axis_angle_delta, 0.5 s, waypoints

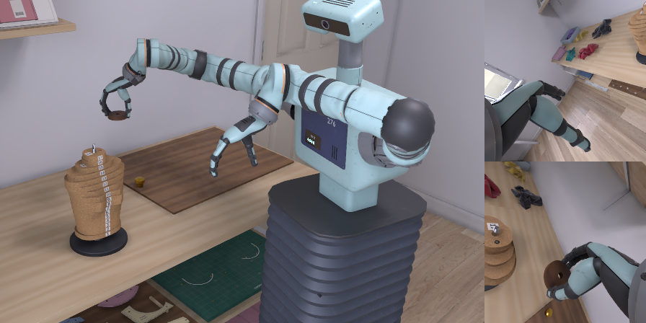R 505 -410 1100, -4 1 -100, 71 -71 -3, 47, tips 13 7 105, 18 67 105, 4 67 105. L 431 118 1156, 0 0 -100, -100 0 0, 81, tips 13 10 103, 18 -89 104, 3 -90 105. Base. Camera 984 1028 1668, -48 -77 -42, -86 51 6

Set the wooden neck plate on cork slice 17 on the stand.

right position: 8.7 8.6 1.7; rotation: 0.52 0.40 0.76 0.3; gripper: 3.3; thumb: 0.1 1.4 -0.1; index: 0.0 -0.9 -0.1; middle: 0.0 -0.6 -0.1
left position: 0.0 0.1 0.0; rotation: -0.70 0.66 -0.28 0.1
base: 0.0 0.0 0.0
